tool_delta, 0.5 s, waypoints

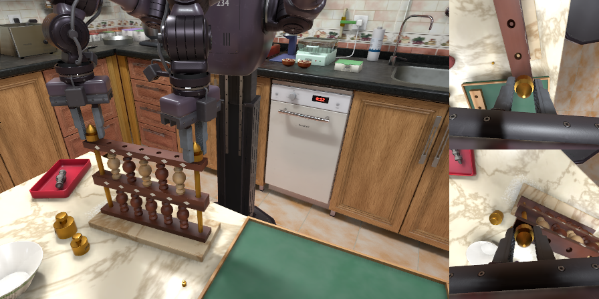R -298 269 566, 0 100 0, 99 0 16, 27. L -60 269 477, 0 100 0, 59 0 81, 27. Base. Camera 512, 0 48 87, 100 1 0

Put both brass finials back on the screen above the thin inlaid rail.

R499501503500499625473 L501501503500500625473 B500500500
